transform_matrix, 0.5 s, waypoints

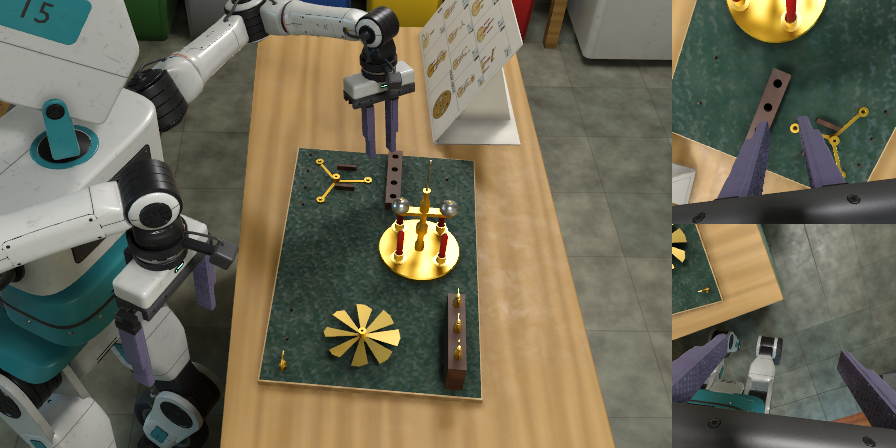R 398 -187 1197, 0 0 -100, 0 -100 0, 128. L 372 509 980, 13 -8 -99, -59 -80 -1, 33. Base. Camera 888 -716 2137, -31 62 -72, 88 47 2
right matrix: 1.000 -0.002 0.000 0.398 -0.002 -1.000 0.003 -0.187 0.000 -0.003 -1.000 1.197; gripper: 0.128
left matrix: 0.795 -0.593 0.127 0.372 -0.588 -0.805 -0.078 0.509 0.148 -0.012 -0.989 0.980; gripper: 0.033
base: 0.000 0.000 0.000

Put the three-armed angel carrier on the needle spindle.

right matrix: 1.000 -0.001 0.001 0.398 -0.001 -1.000 0.002 -0.187 0.001 -0.002 -1.000 1.197
left matrix: 0.688 -0.718 0.108 0.291 -0.710 -0.696 -0.106 0.482 0.151 -0.004 -0.988 0.922
